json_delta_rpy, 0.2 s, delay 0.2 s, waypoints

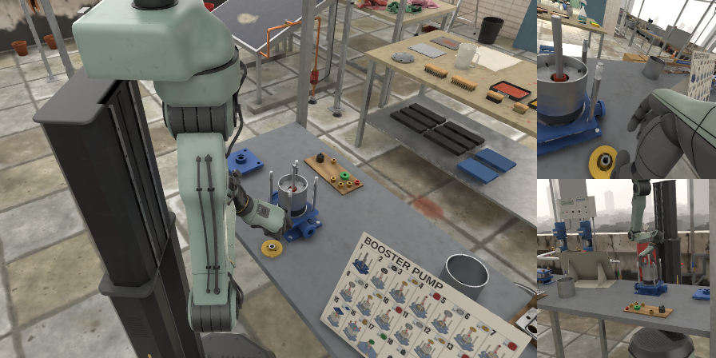R 197 231 119, 4 26 -96, 99 -15 0, 22, tips 22 26 129, 23 82 131, 8 53 89, -13 48 80. Base. Camera 238 -606 1049, -5 76 -65, 100 6 0

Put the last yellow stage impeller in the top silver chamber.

{"arm": {"position": {"x": -3.6, "y": -6.2, "z": -54.0}, "rotation": {"roll": -0.2, "pitch": 0.5, "yaw": -5.2}, "grip": 0.16, "thumb": {"thumb_x": 0.0, "thumb_y": 3.2, "thumb_z": -0.1}, "index": {"index_x": 0.1, "index_y": -1.5, "index_z": -0.1}, "middle": {"middle_x": 0.0, "middle_y": -1.0, "middle_z": 0.0}, "ring": {"ring_x": 0.0, "ring_y": 1.0, "ring_z": 0.0}}, "base": {"forward": 0.7, "left": 0.0, "turn_left": 0.0}}
